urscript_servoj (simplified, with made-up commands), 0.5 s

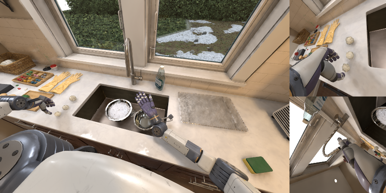R joints 34 9 -79 83 -113 -38 -36, 499 168 1128, 30 36 88, 56 68 -47, 30, tips 56 104 74, 27 143 97, 5 154 102, -18 145 98, -40 121 88. L joints 94 121 -116 86 79 -31 17, 233 767 1000, 0 0 -100, -73 -68 0, 54, tips 15 -12 124, 21 -81 125, 4 -82 125, -12 -82 122, -28 -84 109. Torso joints 838. Base. Head 22 48. Camera 123 29 1548, 62 25 -74, 38 -93 0
right: servoj([0.5898, 0.1625, -1.3756, 1.4567, -1.9655, -0.6596, -0.6211])
right: rq_move(176)
right: set_thumb([0.056, 0.104, 0.074])
right: set_index([0.027, 0.143, 0.097])
right: set_middle([0.005, 0.154, 0.102])
right: set_ring([-0.018, 0.145, 0.098])
right: set_little([-0.040, 0.121, 0.088])
left: servoj([1.6329, 2.1052, -2.0253, 1.5071, 1.3736, -0.5387, 0.2960])
left: rq_move(111)
left: set_thumb([0.015, -0.012, 0.124])
left: set_index([0.021, -0.081, 0.125])
left: set_middle([0.004, -0.082, 0.125])
left: set_ring([-0.012, -0.082, 0.122])
left: set_little([-0.028, -0.084, 0.109])
set_torso([0.838])
set_base([0.000, 0.000, 0.0000])
set_head([0.3854, 0.8389])

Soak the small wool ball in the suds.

right: servoj([0.5893, 0.1634, -1.3744, 1.4598, -1.9644, -0.6580, -0.6232])
right: set_little([-0.040, 0.123, 0.084])
left: servoj([1.7031, 2.0426, -2.2275, 1.4235, 1.3603, -0.3982, 0.3321])
left: rq_move(147)
left: set_thumb([0.015, -0.021, 0.124])
left: set_index([0.021, -0.072, 0.125])
left: set_middle([0.004, -0.073, 0.125])
left: set_ring([-0.012, -0.073, 0.122])
left: set_little([-0.028, -0.076, 0.109])
set_base([0.000, 0.000, -0.0001])
